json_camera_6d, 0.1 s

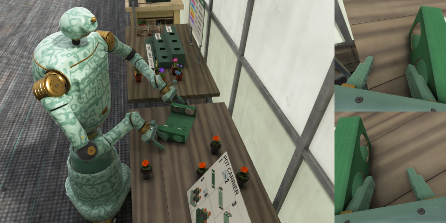R -20 168 1519, 74 60 29, -21 62 -76, 60. L 83 -37 1767, 71 69 17, -40 59 -70, 60. Base. Camera 1919, 1 -77 -63
{"right": {"position": [-0.020, 0.168, 1.519], "rotation": [0.640, -0.501, -0.583, -0.205, 0.620, -0.757], "gripper": 0.060}, "left": {"position": [0.083, -0.037, 1.767], "rotation": [0.583, -0.426, -0.691, -0.403, 0.588, -0.702], "gripper": 0.060}, "base": [0.000, 0.000, 0.000]}

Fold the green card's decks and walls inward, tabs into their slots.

{"right": {"position": [-0.024, 0.170, 1.526], "rotation": [0.652, -0.518, -0.553, -0.185, 0.599, -0.779], "gripper": 0.060}, "left": {"position": [0.078, -0.032, 1.770], "rotation": [0.573, -0.407, -0.711, -0.414, 0.605, -0.680], "gripper": 0.060}, "base": [0.000, 0.000, 0.000]}
